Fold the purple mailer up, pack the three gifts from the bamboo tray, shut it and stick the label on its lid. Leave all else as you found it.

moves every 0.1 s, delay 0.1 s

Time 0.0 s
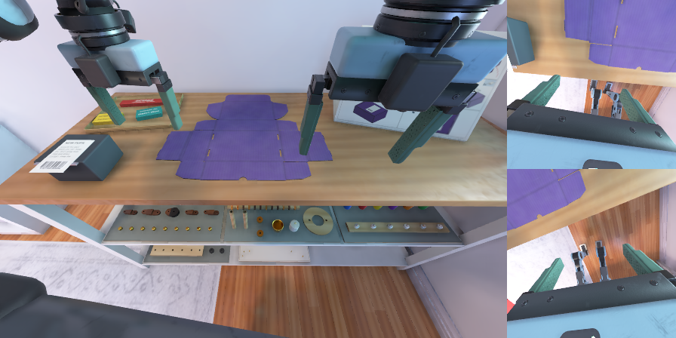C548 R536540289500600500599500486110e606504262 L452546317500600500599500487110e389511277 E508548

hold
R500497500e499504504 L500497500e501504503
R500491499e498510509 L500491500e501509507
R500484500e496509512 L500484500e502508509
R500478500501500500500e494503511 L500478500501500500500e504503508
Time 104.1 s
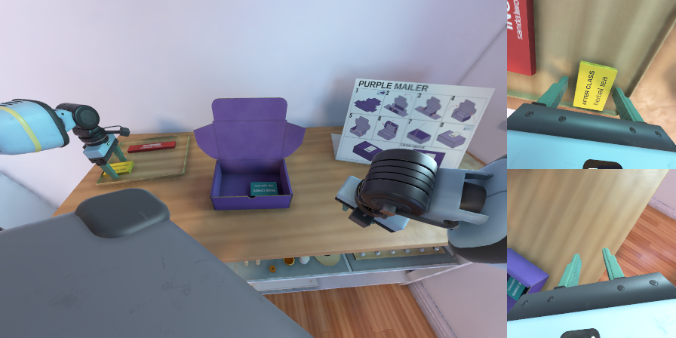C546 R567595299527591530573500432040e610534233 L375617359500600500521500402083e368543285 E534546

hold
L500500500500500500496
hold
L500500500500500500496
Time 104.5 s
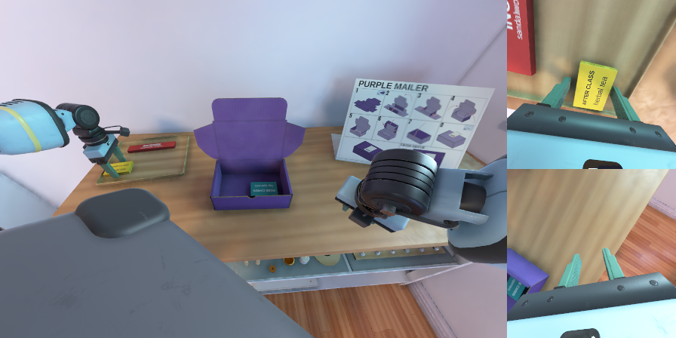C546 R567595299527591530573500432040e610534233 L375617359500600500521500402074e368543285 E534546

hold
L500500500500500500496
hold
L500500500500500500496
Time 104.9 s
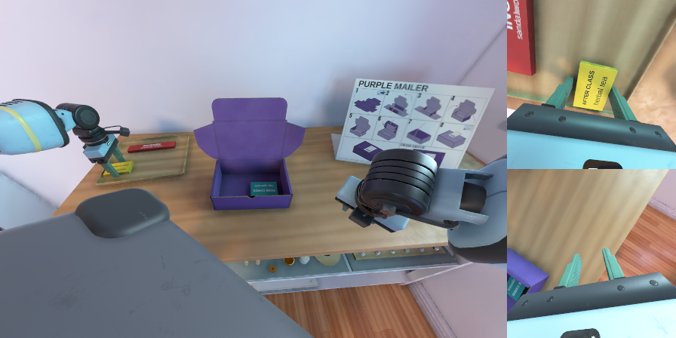C546 R567595299527591530573500432040e610534233 L375617359500600500521500402066e368543285 E534546

hold
L500500500500500500496
hold
L500500500500500500496
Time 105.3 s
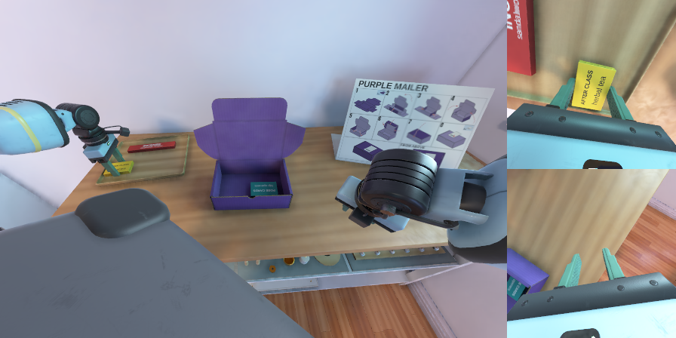C546 R567595299527591530573500432040e610534233 L375617359500600500521500402058e368543285 E534546

hold
L500500500500500500496
hold
L500500500500500500505
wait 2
L500475500e497503493
L502451500
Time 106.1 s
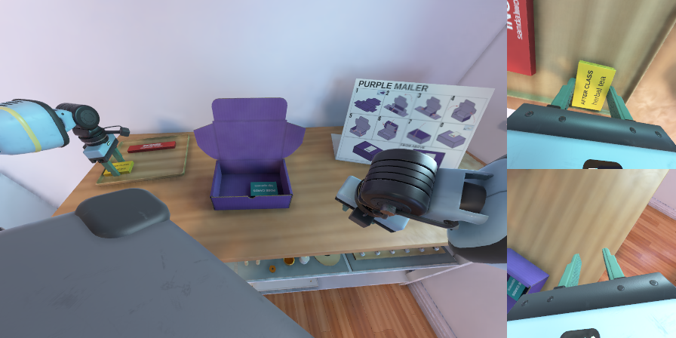C546 R567595299527591530573500432040e610534233 L375613359500600500521500402057e368543284 E534546

L507447494500501500500
L515458487500503500500
L529474477500505500500
L540487468499506500500
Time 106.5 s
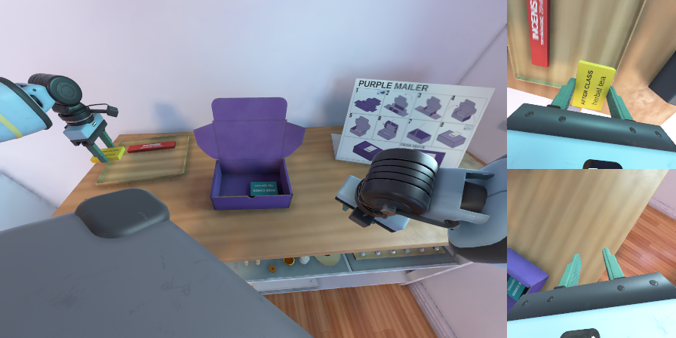C546 R567595299527591530573500432040e610534233 L382595354500600501517501401057e365541278 E534546

L547495462499507500500e494501482
L550499461499507499500e496503487
L553501466499507499500e499502496
L555501472499506499500e501500505
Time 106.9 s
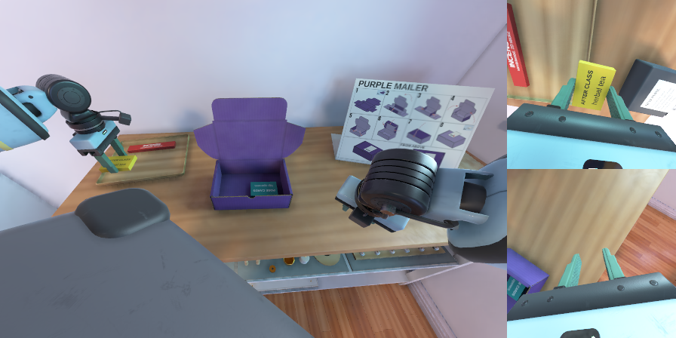C546 R568595299527591530573500432040e610534233 L403593338500600500507500400057e363542272 E534546

L557501480499504500500e506502520
L559500487500502500500
L560501494
L560502499
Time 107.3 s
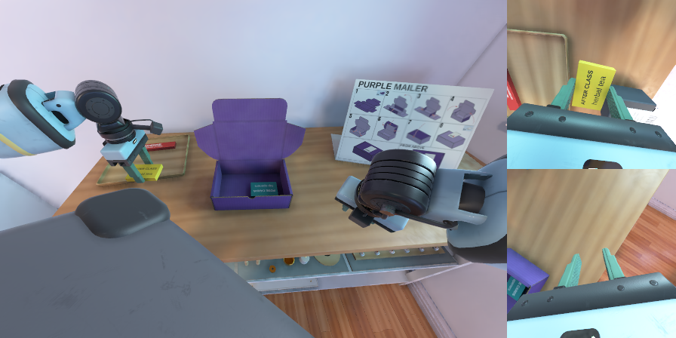C546 R568596299527591530573500432040e610534233 L428594332499600500503501400057e368542285 E534546

L561501501
L560501501
L560501501
L559501502
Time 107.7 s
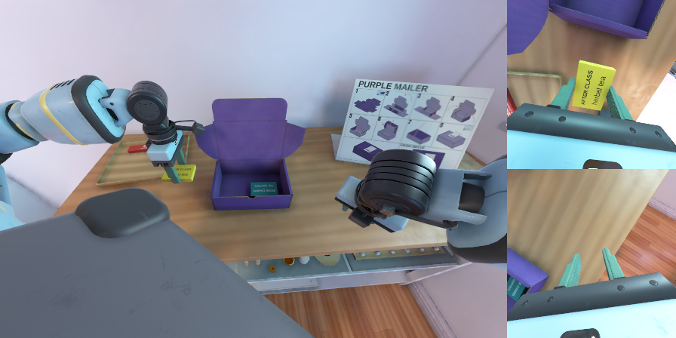C546 R568596299527591530573500432040e610534233 L455594333499600500503500400057e383543306 E534546

L559501502500501499500
L560501502
L560501501e551500533
L555501501
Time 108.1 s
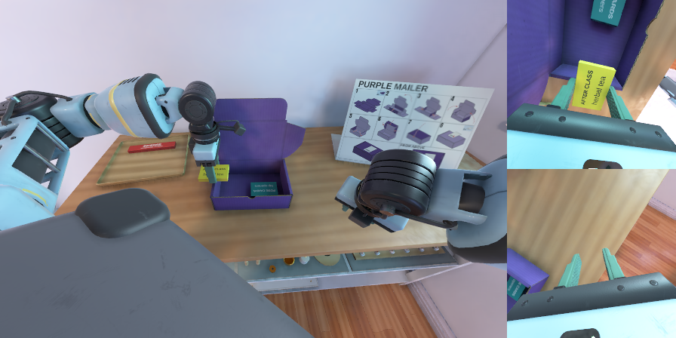C546 R567595299527591530573500432040e610534233 L480595333500600500502500400057e404545323 E534546

L534500501
L512499500
hold
L498500500
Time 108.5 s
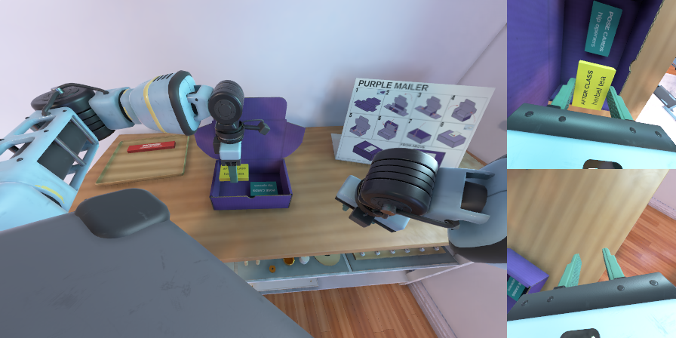C546 R567595299527591530573500432040e610534233 L489594334500600500502500400057e413544327 E534546

hold
hold
L502518499
L503536498
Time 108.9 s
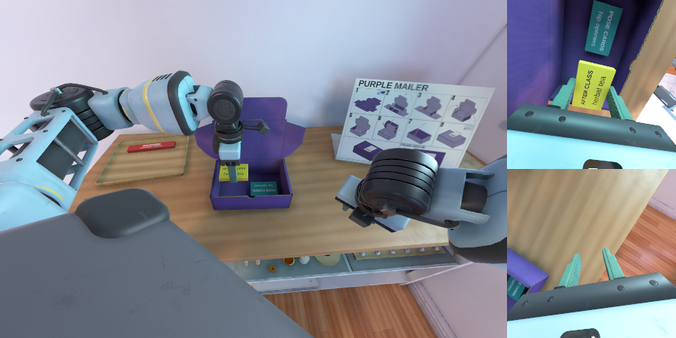C546 R567595299527591530573500432040e610534233 L489595334500600500502500400057e412544327 E534546

L502543499
L500541500
L500533500
L500522499500499500512e501505500
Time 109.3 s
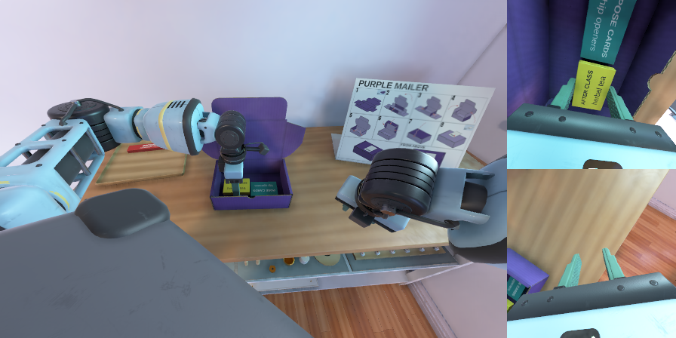C546 R567595299527591530573500432040e610534233 L490614333500600500502500400057e414552327 E534546

L500511500
hold
hold
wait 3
L500477499
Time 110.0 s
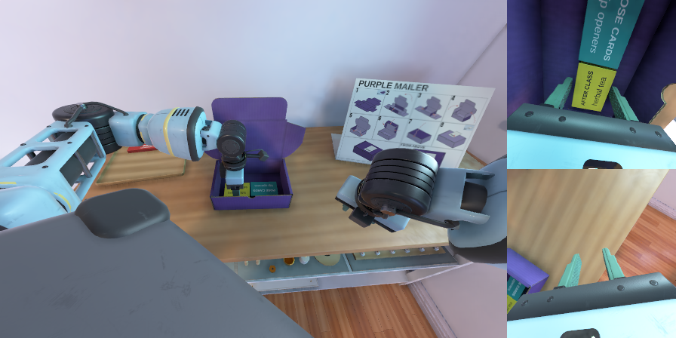C546 R567595299527591530573500432040e610534233 L490617333500600500503500400069e414552327 E534546

L500455498
L498447498
L493452498500500500496
L476466499
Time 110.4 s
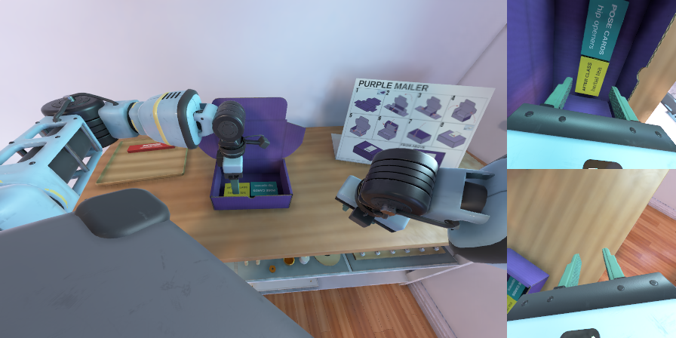C546 R567595299527591530573500432040e610534233 L490602333500600500503500400069e413548327 E534546

L457483499500499500495
L443494499
L437499499500499500500
L436500499499498501500
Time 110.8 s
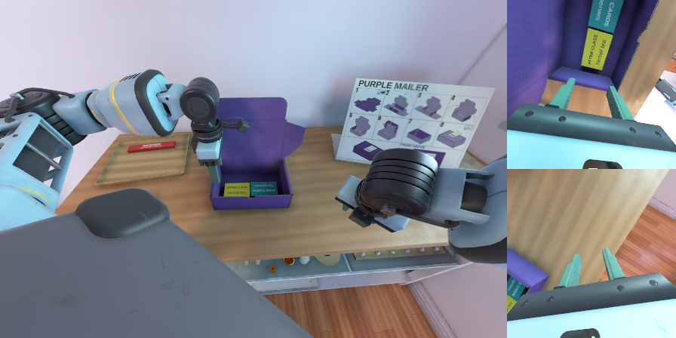C546 R567595299527591530573500432040e610534233 L470592332501600500504500400059e391544314 E534546

L436500499499498501500
L436500500
L436500500500499500500e462497448
L438500502500498501500e469501450
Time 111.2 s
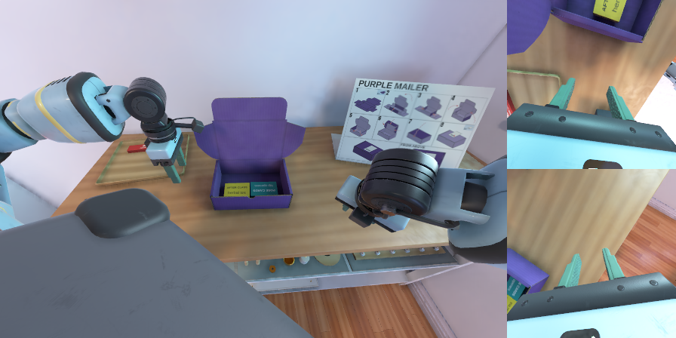C546 R567595299527591530573500432040e610534233 L442592332500600500506500400059e372542292 E534546

L441500506500498501500
L448501516500498501500
L455502527500498500500
L465502541500497500500
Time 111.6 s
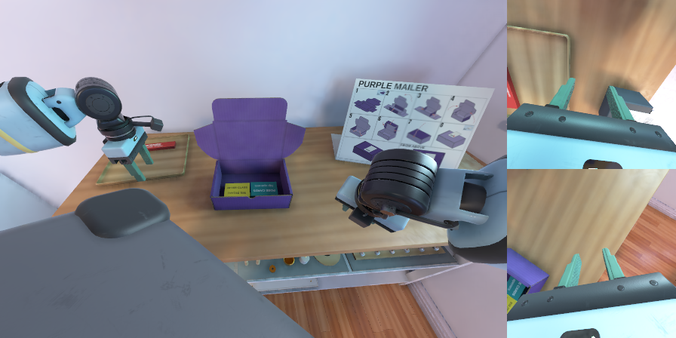C546 R568595299527591530573500432040e610534233 L418593336500600500509500400059e366542279 E534546

L472503551500497501500
L477503558500497501500
L480503561501497501500
L481503561501497500500
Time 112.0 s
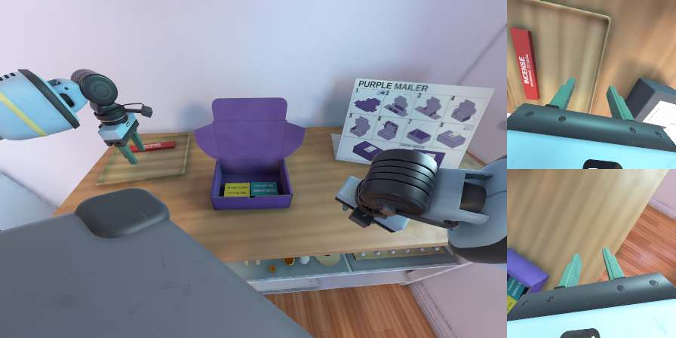C546 R567595299527591530573500432040e610534233 L405594358500600499514499401059e372542292 E534546

L482504559501497500500
L484505553501498501500
L487506546501498501500
L490510540501498501500
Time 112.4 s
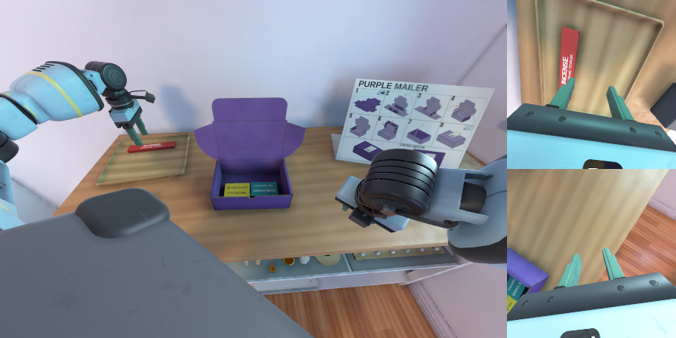C546 R567595299527591530573500432040e610534233 L398595379501600499517499401059e381543304 E534546

L494522528501498501500
L497531515501498501500
L499522506
hold
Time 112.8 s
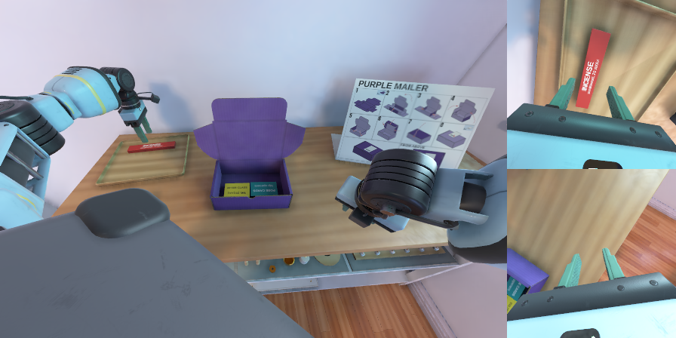C546 R567595299527591530573500432040e610534233 L394604391500600500520500402059e391546314 E534546

hold
hold
L500512501500501500503
L499523501500502500500e503503502
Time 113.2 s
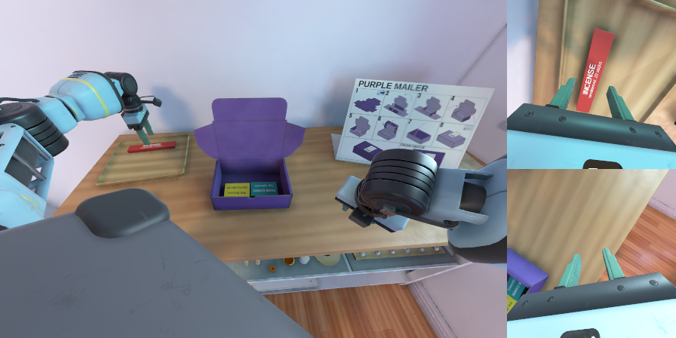C546 R567595299527591530573500432040e610534233 L394606392500600500520500402059e392548315 E534546

L499527501
L500522500500501499500
L500513499
L500504500500500500500
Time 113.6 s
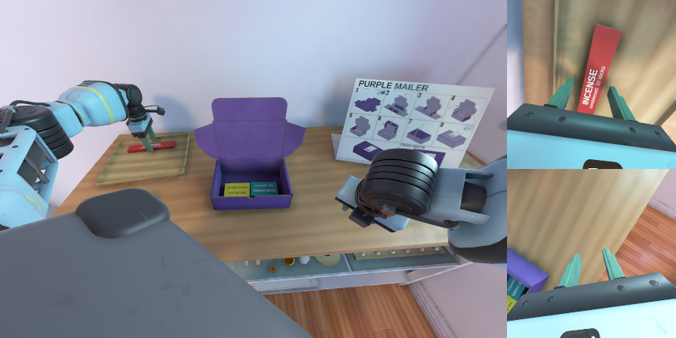C546 R567595299527591530573500432040e610534233 L394616392500600500518500402062e393549316 E534546

hold
L500500500500500500496
hold
hold
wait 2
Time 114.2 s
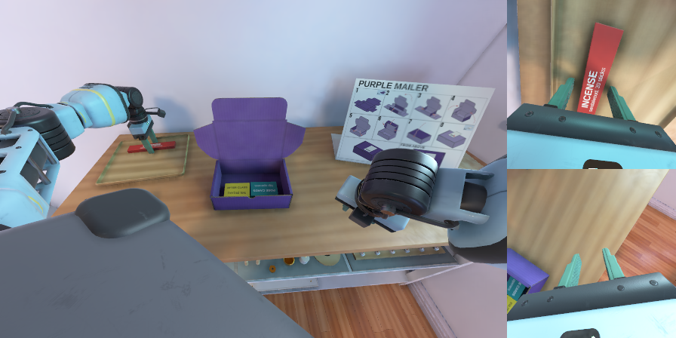C546 R567595299527591530573500432040e610534233 L394617392500600500518500402062e393549316 E534546

hold
L500500500500500500496
hold
L500500500500500500496
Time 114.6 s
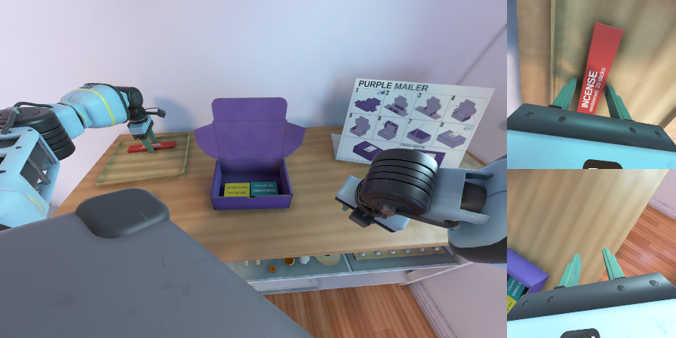C546 R567595299527591530573500432040e610534233 L394617392500600500518500402054e393549316 E534546

hold
L500500500500500500496
hold
L500500500500500500496
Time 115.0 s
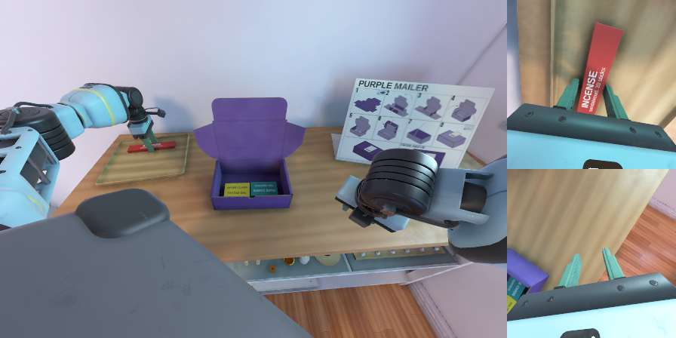C546 R567595299527591530573500432040e610534233 L394617392500600500518500402046e393549316 E534546

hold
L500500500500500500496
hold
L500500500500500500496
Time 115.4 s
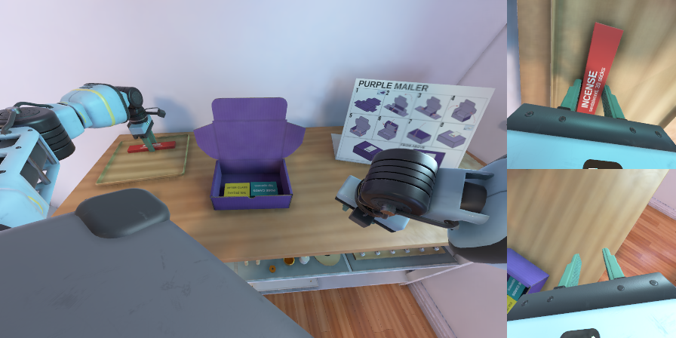C546 R567595299527591530573500432040e610534233 L394617392500600500518500402038e393549316 E534546

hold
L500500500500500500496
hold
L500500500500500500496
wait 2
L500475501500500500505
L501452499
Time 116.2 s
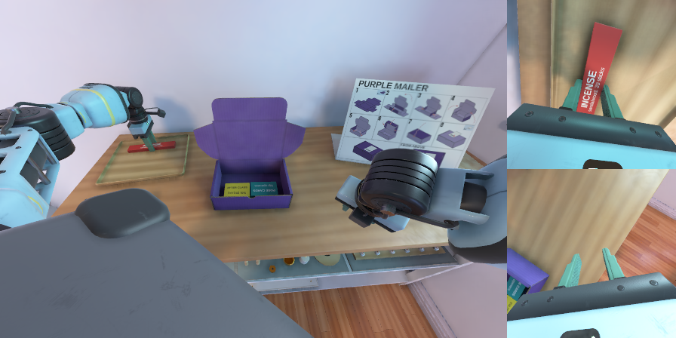C546 R567595299527591530573500432040e610534233 L394617392500600500518500402035e393549316 E534546

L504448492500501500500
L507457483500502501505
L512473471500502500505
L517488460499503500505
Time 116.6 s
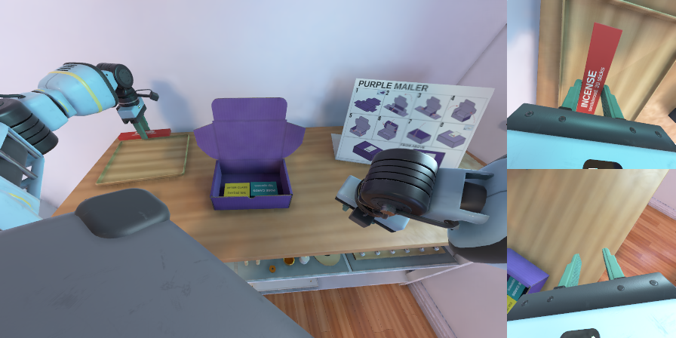C546 R567595299527591530573500432040e610534233 L396595387500600501516501401035e385544309 E534546

L521495452499504500500
L524498446499504499500
L526500442499504499505e475499465
L527501440499504499500e479500467
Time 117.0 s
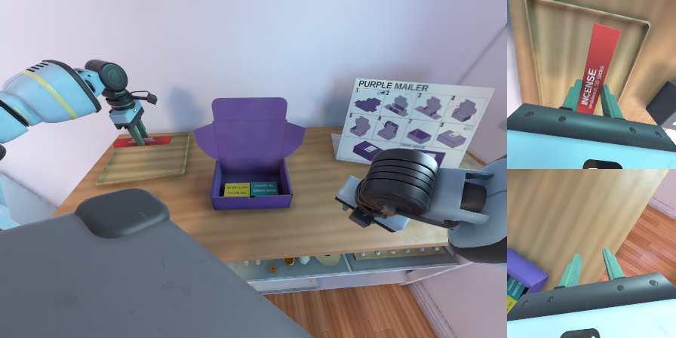C546 R567595299527591530573500432040e610534233 L405593366499600501511501401035e373542293 E534546

L528501441499504499500e484501471
L529501444499503499500e488501476
L533502451498503500500
L538501462498503499500
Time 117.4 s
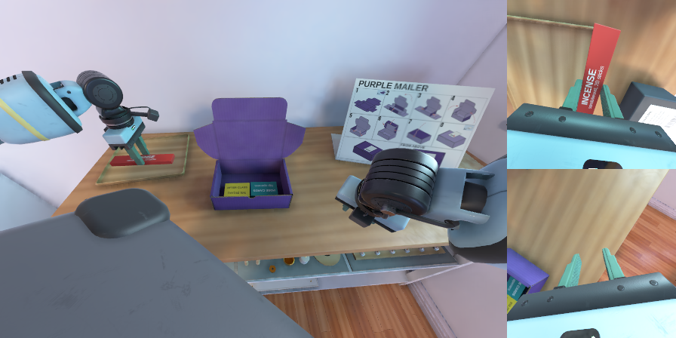C546 R568595299527591530573500432040e610534233 L417593342500600501506501400035e367543283 E534546

L545501474
L552501484499501499500
L556502492
L558502498
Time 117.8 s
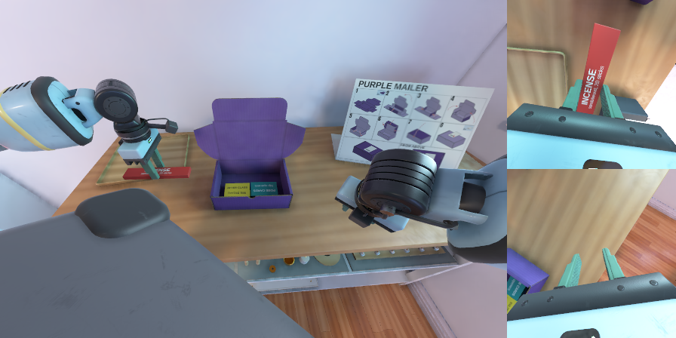C546 R567595299527591530573500432040e610534233 L438594332500600500503500400035e374542295 E534546

L559501501500500500500
L558501502
L558501501
L558500501e549500538
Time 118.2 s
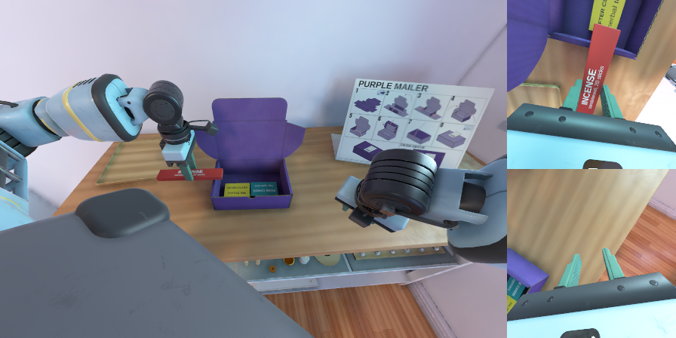C546 R567595299527591530573500432040e610534233 L463594333499600500503500400035e392544315 E534546

L558500502
L558500502
L559501501
L558501501
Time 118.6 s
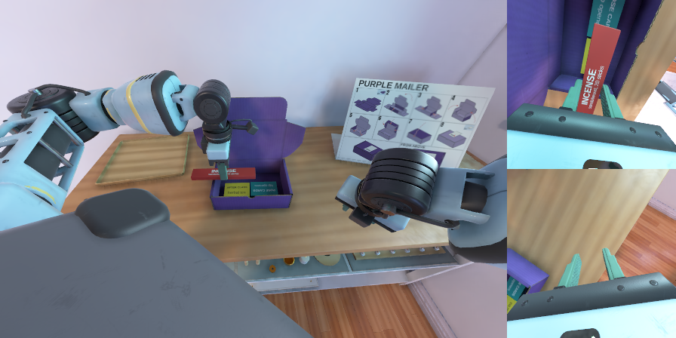C546 R567595299527591530573500432040e610534233 L485594333499600500503500400035e409544325 E534546

L543501501
L519500500e516497504
L502500500
hold
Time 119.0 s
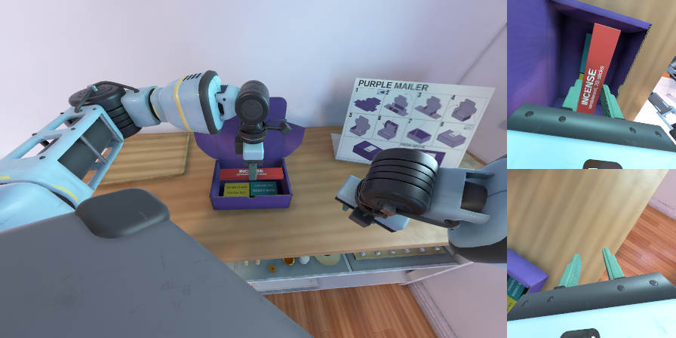C546 R567595299527591530573500432040e610534233 L503594333500600500503500400035e426544331 E534546

hold
hold
L499515501
L498530501
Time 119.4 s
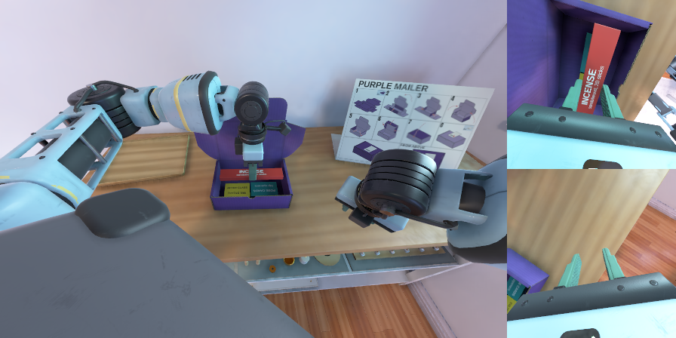C546 R567596299527591530573500432040e610534233 L503595334500600500503500400035e426544331 E534546

L498536501
L499533500
L500527499
L500519500500500499512
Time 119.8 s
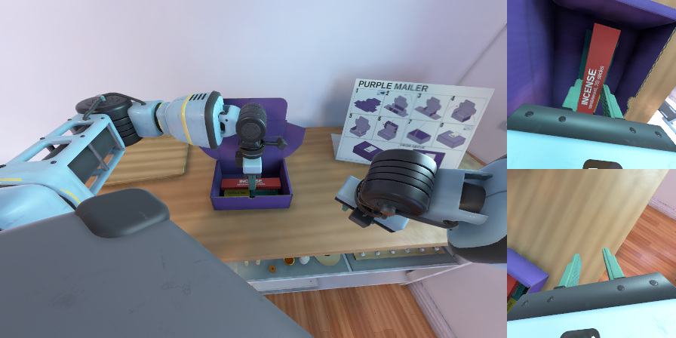C546 R567596299527591530573500432040e610534233 L502610334500600500503500400035e425552330 E534546

L500509500
hold
hold
hold
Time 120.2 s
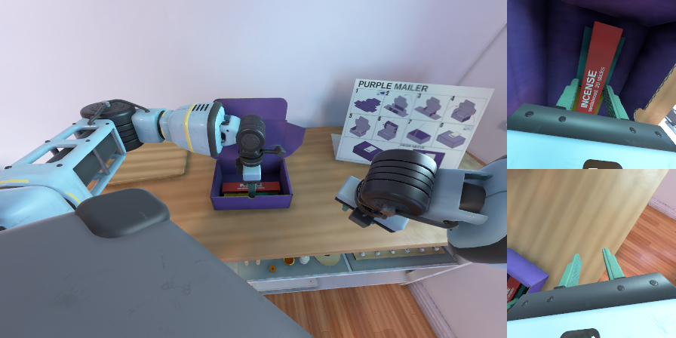C546 R568596299527591530573500432040e610534233 L502614334500600500503500400047e425553330 E534546

hold
hold
R510481495 L500480500
R519465491 L500460499e501479502
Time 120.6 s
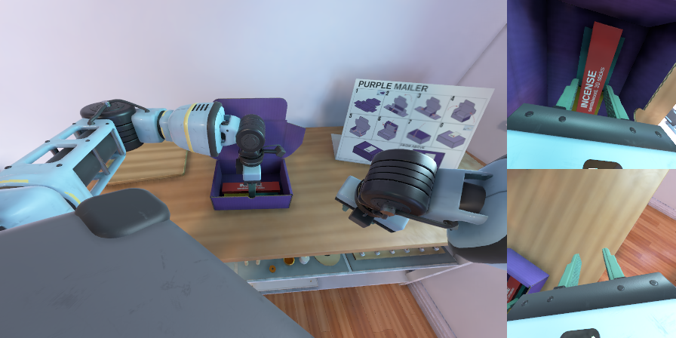C546 R568595299527591530573500432040e611532231 L502613334500600500503500400047e425552330 E534546

R515472492 L500451497e502476502
R505491497 L500455497
L500472500
R500500501 L500491501
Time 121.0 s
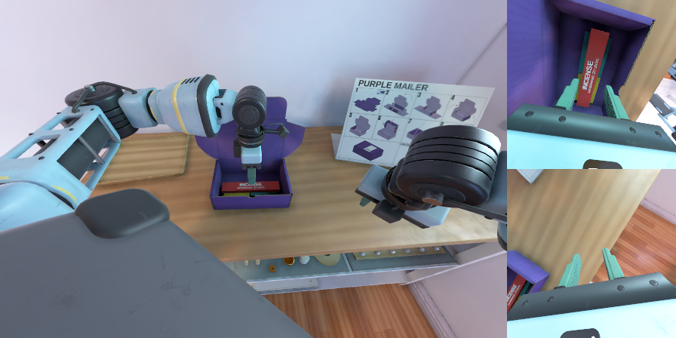C546 R573585297527591530573501432040e614529228 L502594333501600500503500400047e425544331 E534546

hold
hold
hold
hold
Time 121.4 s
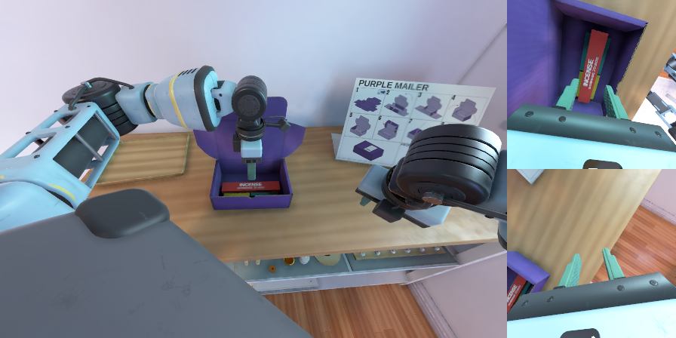C546 R573585296527591530573500432040e614528227 L502592333501600500503500400047e425543331 E534546

hold
R501500501
hold
R500500500
hold
B500500501
B501497505
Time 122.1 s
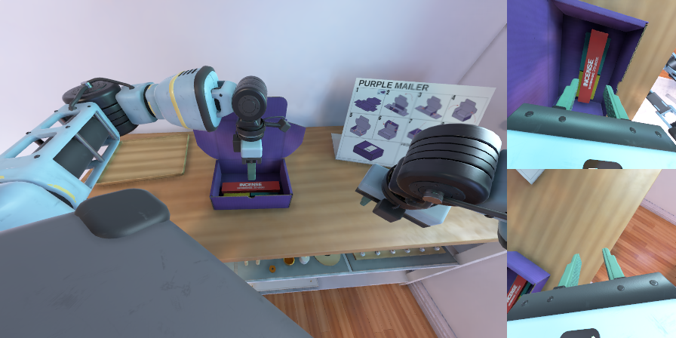C546 R573585297527591530573500432040e614528227 L502592333501600500503500400047e425543331 E534546

B502492514
B504487525
B506482535
B508478544
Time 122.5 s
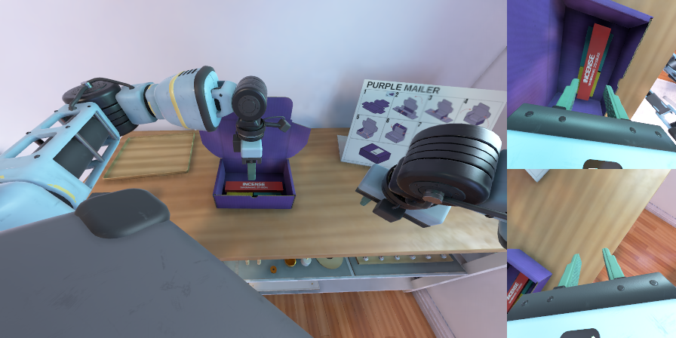C546 R573585297528591530573500432040e614528227 L502592333501600500503500400047e425543331 E534546

B509474552
B510470559
B511468564
B513466568
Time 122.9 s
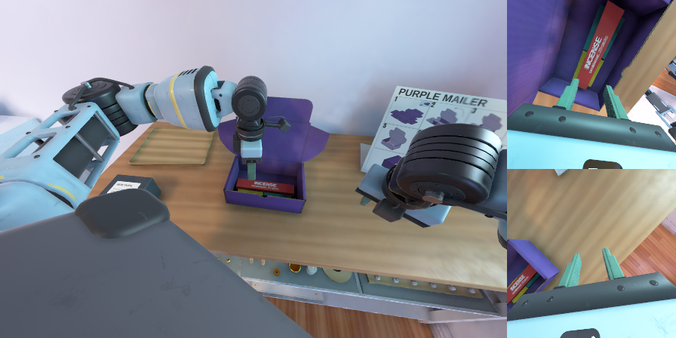C546 R573585297527591530573500432040e614528228 L502592333501600500503500400047e425543331 E534546

B513464570
B513464571
B513465571
B513466569
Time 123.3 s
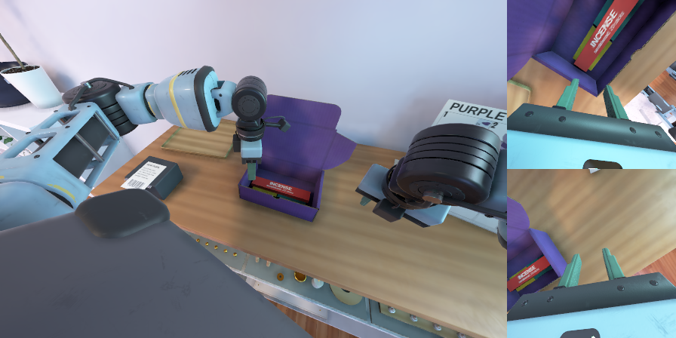C546 R573585297527591530573500432040e614528228 L502592333501600500503500400047e425543331 E534546

B512467565
B511470559
B509473553
B508477545
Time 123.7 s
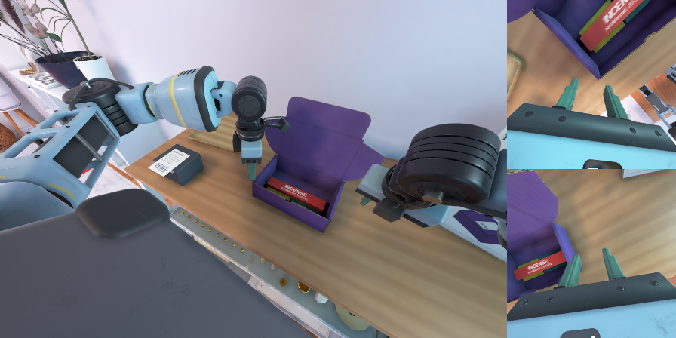C546 R573585297527591530573500432040e613528228 L502592333501600500503500400047e425543331 E534546

L499500500 B506482537
B504487527
B503491517
hold
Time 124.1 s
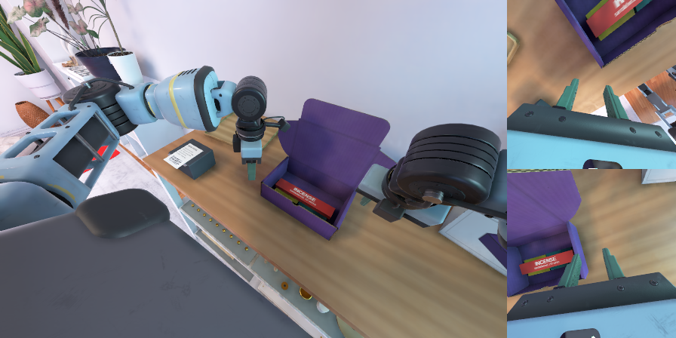C546 R573585297527591530573500432040e614528227 L502592333501600500503500400047e425543331 E534546

hold
hold
hold
hold
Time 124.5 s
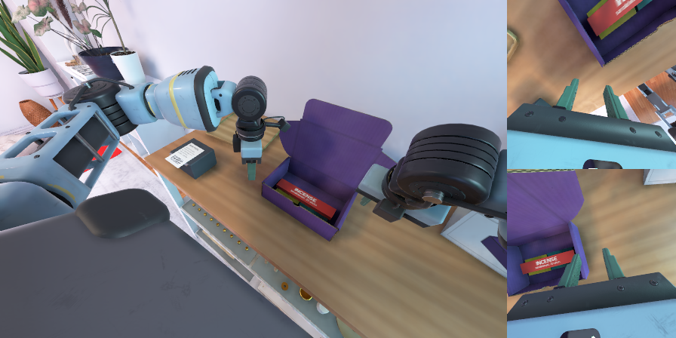C546 R573585297527591530573500432040e614528227 L502592333501600500503500400047e425543331 E534546

hold
R506498497500514506516 L504482515497513492487
R511496493499529513500 L508465530494526483500
R513495492499535515500 L509457536493530480500
